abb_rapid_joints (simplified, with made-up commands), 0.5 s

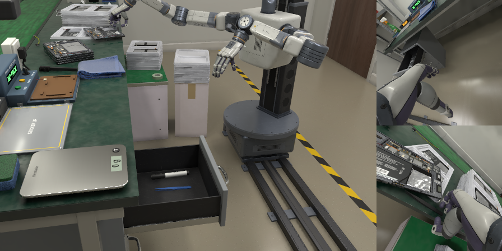R joints 86 64 -52 69 -124 85 -155, 618 -586 753, 4 -2 -100, 87 -49 4, 15, tips 17 26 106, 18 68 108, 6 43 74, -10 40 66, -22 39 60. L joints 98 50 -79 131 69 -94 79, 461 148 685, 0 0 -100, -100 0 0, 96, tips 15 12 123, 21 -106 124, 4 -106 125, -13 -107 122, -28 -104 102. Torso joints 284. Base. Camera 1492 1261 1236, -52 -70 -48, -81 59 1
T_ROB_R: MoveAbsJ [85.6,64.0,-52.1,68.9,-123.9,85.1,-155.2], v10, fine, tool0;
T_ROB_R: g_MoveTo 14.5;
T_ROB_R: Set_thumb [16.6,26.0,106.2];
T_ROB_R: Set_index [17.5,67.7,107.9];
T_ROB_R: Set_middle [6.0,43.3,74.3];
T_ROB_R: Set_ring [-10.1,40.3,66.2];
T_ROB_R: Set_little [-21.6,39.2,59.6];
T_ROB_L: MoveAbsJ [98.1,50.0,-78.6,131.4,69.0,-93.6,79.0], v10, fine, tool0;
T_ROB_L: g_MoveTo 96.0;
T_ROB_L: Set_thumb [15.0,12.0,123.1];
T_ROB_L: Set_index [21.1,-105.6,124.2];
T_ROB_L: Set_middle [4.0,-106.2,125.3];
T_ROB_L: Set_ring [-12.6,-106.9,121.5];
T_ROB_L: Set_little [-28.1,-104.4,102.2];
Set_torso [284.4];
Set_base [0.0,0.0,0.0];

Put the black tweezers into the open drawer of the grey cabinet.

T_ROB_R: MoveAbsJ [84.6,63.5,-52.4,67.4,-123.9,83.1,-155.6], v30, fine, tool0;
T_ROB_R: g_MoveTo 14.1;
T_ROB_R: Set_thumb [16.7,25.9,106.3];
T_ROB_R: Set_index [17.5,67.8,107.9];
T_ROB_R: Set_middle [6.0,43.3,74.4];
T_ROB_R: Set_ring [-10.1,40.3,66.8];
T_ROB_R: Set_little [-21.3,39.0,60.1];
T_ROB_L: MoveAbsJ [98.1,49.8,-78.7,131.2,68.9,-93.7,78.9], v10, fine, tool0;
